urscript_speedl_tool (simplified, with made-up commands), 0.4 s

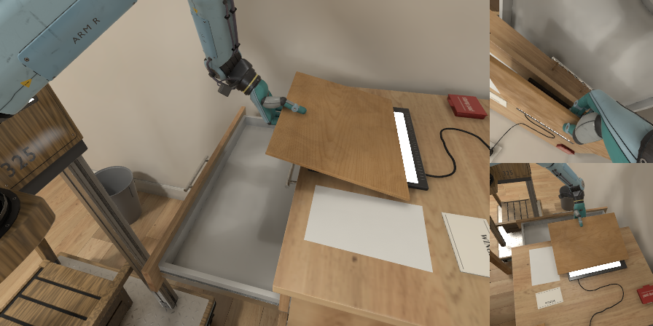R 129 383 636, 96 1 -29, -1 100 -1, 2, tips 16 38 124, 21 55 125, 6 56 125, -13 55 121, -27 53 109. Camera 1290, -2 65 76, 100 3 0

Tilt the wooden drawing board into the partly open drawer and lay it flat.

speedl(in_tool([0.010, -0.113, -0.037, 0.02, 0.02, 0.02]), a=5)
rq_move(255)
set_thumb([0.000, 0.000, 0.000])
set_index([0.000, 0.000, 0.000])
set_middle([0.000, 0.000, 0.000])
set_ring([0.001, 0.003, 0.003])
set_little([-0.004, 0.000, 0.001])
